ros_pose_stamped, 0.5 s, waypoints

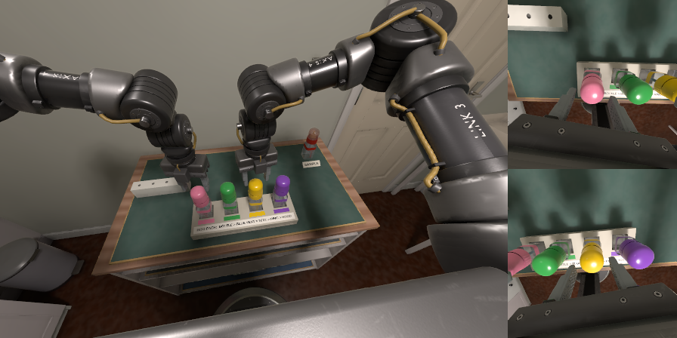R 464 -65 212, 0 0 -100, 16 -99 0, 59. L 461 125 213, 0 0 -100, -19 -98 0, 59. Base. Camera 128 -11 642, 66 -9 -75, -14 -99 0
right_pose: {position: {x: 0.4640, y: -0.0654, z: 0.2123}, orientation: {x: -0.997, y: -0.080, z: -0.001, w: 0.000}}
right_gripper: {position: 0.0594}
left_pose: {position: {x: 0.4609, y: 0.1251, z: 0.2126}, orientation: {x: 0.996, y: -0.093, z: 0.001, w: 0.002}}
left_gripper: {position: 0.0594}
base: {forward: 0.0000, left: 0.0000, turn_left: 0.000}

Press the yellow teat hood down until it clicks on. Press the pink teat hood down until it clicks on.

right_pose: {position: {x: 0.4647, y: -0.0653, z: 0.2118}, orientation: {x: -0.997, y: -0.080, z: -0.001, w: 0.000}}
right_gripper: {position: 0.0204}
left_pose: {position: {x: 0.4608, y: 0.1251, z: 0.2121}, orientation: {x: 0.996, y: -0.093, z: -0.001, w: 0.002}}
left_gripper: {position: 0.0204}
base: {forward: 0.0000, left: 0.0000, turn_left: 0.001}
